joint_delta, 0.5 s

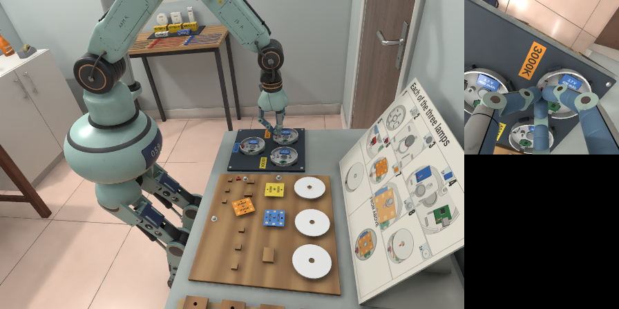R joints -6 35 101 -2 36 9, 482 57 45, -1 0 -100, 100 -2 -1, 3, tips 0 -9 145, 8 4 145, -9 4 145. Torso joints 264. Base. Camera 596 -784 617, -25 75 -61, 97 20 -14

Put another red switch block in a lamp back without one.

R499508498501493500497t500508495i487493492m513493492 B500500500
